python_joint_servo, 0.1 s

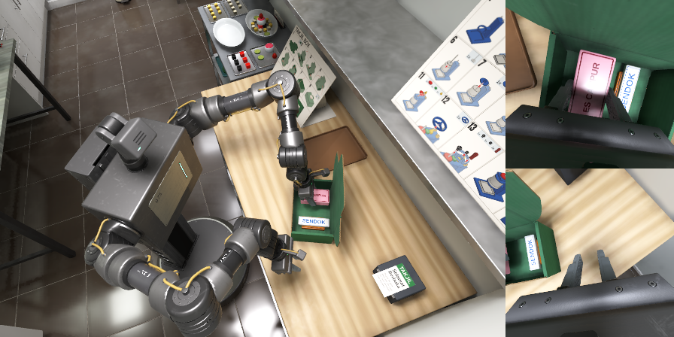R joints 115 13 -111 106 -64 -10 -10, 588 -72 152, 47 10 -88, 21 -98 0, 29. L joints 111 26 -122 108 -64 -9 2, 577 226 74, 33 7 -94, 21 -98 0, 58. Torso joints 697. Base. Camera 629 -353 1183, -25 48 -84, 94 33 -9
right.servo_j([1.999, 0.230, -1.939, 1.851, -1.118, -0.166, -0.169])
right.gripper.move(0.029)
left.servo_j([1.936, 0.451, -2.125, 1.883, -1.115, -0.151, 0.030])
left.gripper.move(0.058)
torso.move(0.697)
base.move(0.000, 0.000, 0.000)

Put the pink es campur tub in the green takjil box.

left.servo_j([1.874, 0.441, -2.151, 1.867, -1.074, -0.215, 0.024])
left.gripper.move(0.054)
